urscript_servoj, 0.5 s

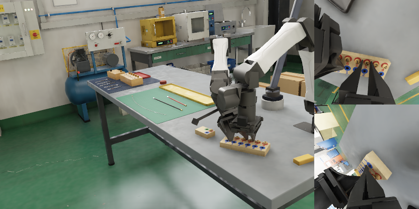R joints 52 41 88 7 64 -105, 398 197 27, 3 76 -64, -20 -63 -75, 0. L joints 7 14 109 57 89 37, 339 239 32, -1 -1 -100, -51 86 -1, 20. Camera 953 937 493, -34 -88 -32, -91 39 -11
servoj([0.9106, 0.7116, 1.5367, 0.1251, 1.1105, -1.8268]) # right
rq_move(255) # right
servoj([0.1153, 0.2407, 1.9103, 0.9961, 1.5578, 0.6528]) # left
rq_move(187) # left

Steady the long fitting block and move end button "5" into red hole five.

servoj([0.9105, 0.7131, 1.5385, 0.1147, 1.1090, -1.8306]) # right
servoj([0.0948, 0.1930, 1.8276, 1.1200, 1.5606, 0.6344]) # left
rq_move(165) # left
